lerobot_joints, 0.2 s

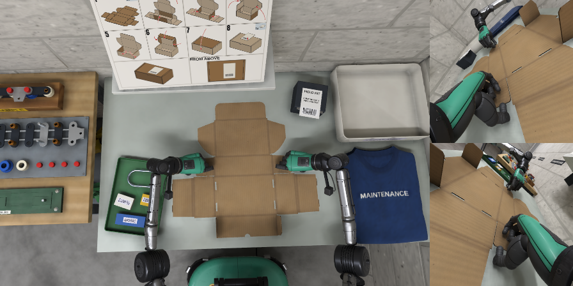R joints 73 26 -34 54 88 -87 -71, 649 -172 -1, 3 17 -99, 12 98 17, 18, tips 16 24 106, 17 70 107, 6 43 75, -10 40 66, -22 39 60. L joints 73 24 -32 53 86 -88 -72, 649 166 -1, 2 -17 -98, -11 98 -17, 17, tips 16 -24 106, 17 -69 107, 6 -44 74, -10 -40 66, -22 -39 60. Torso joints 156. Base. Camera 510 113 1211, 20 -1 -98, -3 -100 0
{"right_j1.pos": 73.2, "right_j2.pos": 26.3, "right_j3.pos": -33.7, "right_j4.pos": 53.7, "right_j5.pos": 87.5, "right_j6.pos": -87.2, "right_j7.pos": -71.5, "right_grip.pos": 18, "right_thumb_x.pos": 16.0, "right_thumb_y.pos": 23.9, "right_thumb_z.pos": 106.1, "right_index_x.pos": 17.1, "right_index_y.pos": 69.7, "right_index_z.pos": 107.1, "right_middle_x.pos": 6.0, "right_middle_y.pos": 43.4, "right_middle_z.pos": 74.6, "right_ring_x.pos": -10.1, "right_ring_y.pos": 40.0, "right_ring_z.pos": 66.1, "right_little_x.pos": -21.6, "right_little_y.pos": 39.2, "right_little_z.pos": 59.6, "left_j1.pos": 73.2, "left_j2.pos": 24.5, "left_j3.pos": -31.9, "left_j4.pos": 52.6, "left_j5.pos": 85.6, "left_j6.pos": -88.2, "left_j7.pos": -71.7, "left_grip.pos": 18, "left_thumb_x.pos": 16.2, "left_thumb_y.pos": -24.1, "left_thumb_z.pos": 105.8, "left_index_x.pos": 17.1, "left_index_y.pos": -69.4, "left_index_z.pos": 107.3, "left_middle_x.pos": 6.2, "left_middle_y.pos": -43.6, "left_middle_z.pos": 74.5, "left_ring_x.pos": -9.7, "left_ring_y.pos": -40.3, "left_ring_z.pos": 66.3, "left_little_x.pos": -21.7, "left_little_y.pos": -39.4, "left_little_z.pos": 59.9, "t1.pos": 155.8, "forward.pos": 0.0, "left.pos": 0.0, "turn_left.pos": 0.0}

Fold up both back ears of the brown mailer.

{"right_j1.pos": 73.3, "right_j2.pos": 25.1, "right_j3.pos": -34.0, "right_j4.pos": 52.8, "right_j5.pos": 87.3, "right_j6.pos": -86.6, "right_j7.pos": -71.5, "right_grip.pos": 18, "right_thumb_x.pos": 16.8, "right_thumb_y.pos": 24.6, "right_thumb_z.pos": 106.8, "right_index_x.pos": 17.0, "right_index_y.pos": 69.8, "right_index_z.pos": 107.2, "right_middle_x.pos": 5.9, "right_middle_y.pos": 43.5, "right_middle_z.pos": 74.7, "right_ring_x.pos": -10.1, "right_ring_y.pos": 40.0, "right_ring_z.pos": 66.1, "right_little_x.pos": -21.4, "right_little_y.pos": 39.3, "right_little_z.pos": 59.6, "left_j1.pos": 73.1, "left_j2.pos": 23.5, "left_j3.pos": -32.1, "left_j4.pos": 52.1, "left_j5.pos": 85.4, "left_j6.pos": -87.6, "left_j7.pos": -71.5, "left_grip.pos": 18, "left_thumb_x.pos": 17.4, "left_thumb_y.pos": -24.6, "left_thumb_z.pos": 106.0, "left_index_x.pos": 17.1, "left_index_y.pos": -70.2, "left_index_z.pos": 107.5, "left_middle_x.pos": 6.2, "left_middle_y.pos": -43.6, "left_middle_z.pos": 74.6, "left_ring_x.pos": -9.7, "left_ring_y.pos": -40.3, "left_ring_z.pos": 66.3, "left_little_x.pos": -21.5, "left_little_y.pos": -39.5, "left_little_z.pos": 59.9, "t1.pos": 154.9, "forward.pos": -0.1, "left.pos": 0.0, "turn_left.pos": 0.0}
